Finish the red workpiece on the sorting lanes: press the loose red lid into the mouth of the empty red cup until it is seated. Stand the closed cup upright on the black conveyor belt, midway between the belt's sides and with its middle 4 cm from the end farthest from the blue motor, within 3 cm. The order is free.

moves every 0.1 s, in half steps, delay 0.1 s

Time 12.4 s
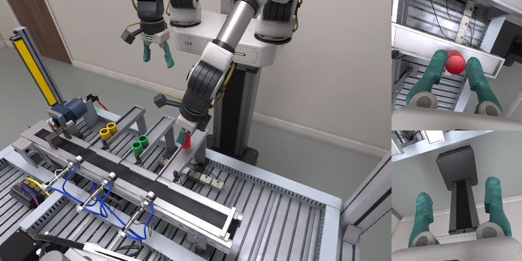C543 R470584411500600500412500547072e483490477 L489612360470595513537499593026e545516403

L514488445497462501500
L516488442497462501500
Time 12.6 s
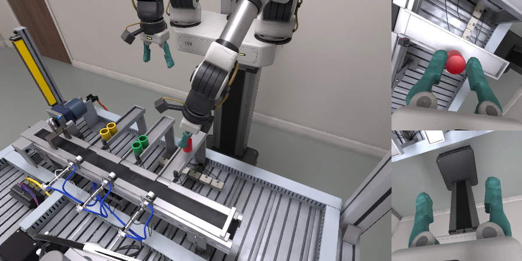C543 R470584411500600500412500547072e483490477 L490611355469595509524499597026e545517403

L517488440500460500500
L517490440500460500500
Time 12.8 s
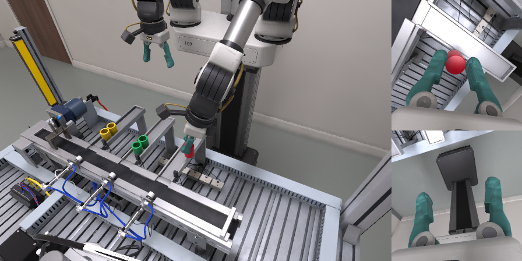C543 R470584411500600500412500547072e484490477 L492610349468595504511500599026e545517402

L517494440498460499500
L517496440498460499500
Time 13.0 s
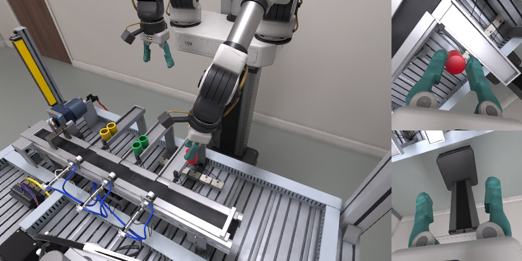C543 R470584411500600500412500547072e484490477 L493609343468595500497499600026e545519401

L519498441498460499500
L519500441497462501500
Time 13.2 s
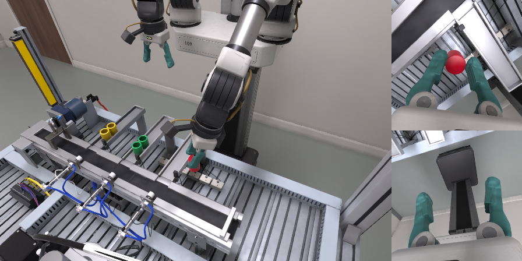C543 R470584411500600500412500547072e484490477 L495609336468595495483499598026e544521400

L517502440497462501500
L517504440498460499500
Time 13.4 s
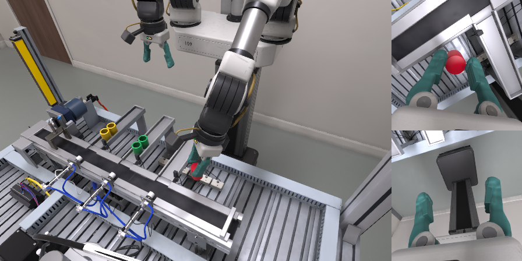C543 R470584411500600500412500547072e484490477 L497609330469595491469500595026e543524399

L517506440498460499500
L518508442498462499500
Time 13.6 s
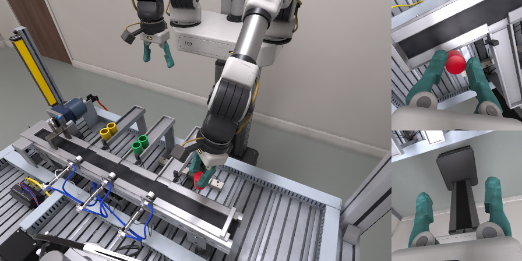C543 R470584411500600500412500547072e484490477 L499610324471595486456500590026e542528397

L518508447497460501500
L515508454497460501500
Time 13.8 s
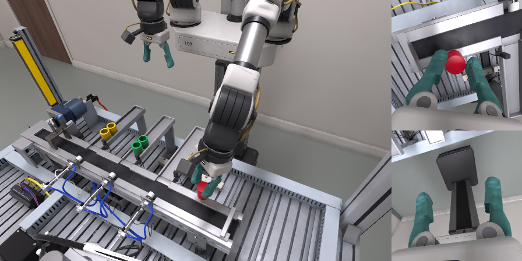C543 R470584411500600500412500547072e484490477 L501611317474595482444500583026e541533395

L511506463498460499500
L508506475500464500500
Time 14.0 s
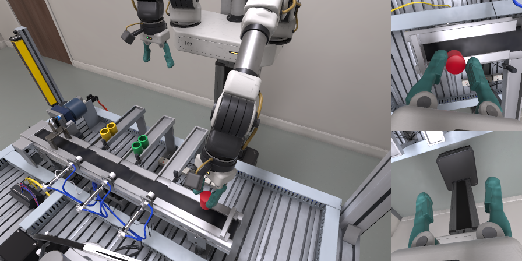C543 R470584411500600500412500547072e484490477 L502612312476595478433500574026e541537394

L503502488497478501500
hold
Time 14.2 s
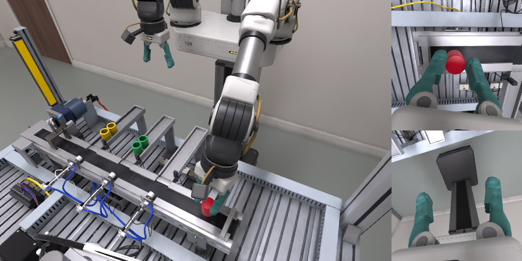C543 R470584411500600500412500547072e484490477 L503613309479595476424500565026e540541393

L500498504500498500500
hold
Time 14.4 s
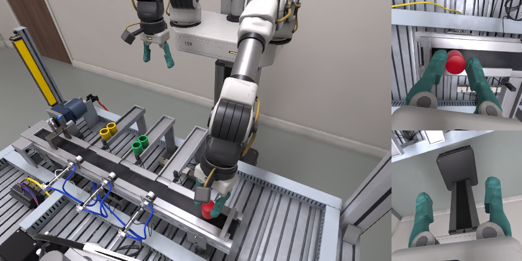C543 R470584411500600500412500547072e484490477 L503613308480594474421500562026e539541393

hold
hold
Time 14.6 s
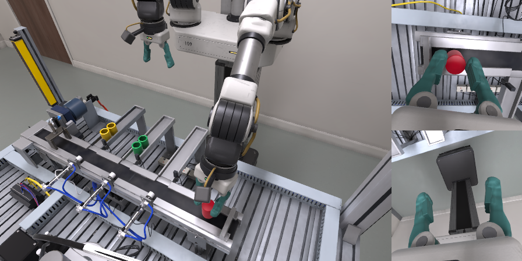C543 R470584411500600500412500547072e484490477 L503613309480595474421500562026e539542393

L510510502
L517520501
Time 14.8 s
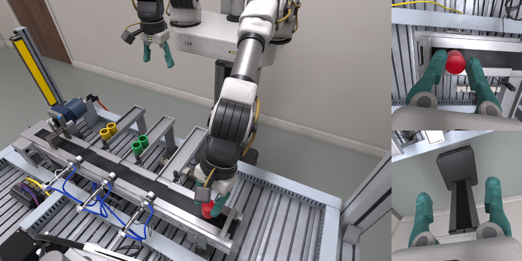C543 R470584411500600500412500547072e484490477 L503613308480595474421500562026e539542393

L514524502
L507520503
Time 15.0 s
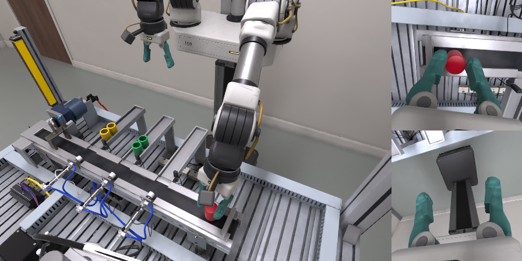C543 R470584411500600500412500547072e484490477 L505616308480595475421500562026e540542393

L501516503
L500510504
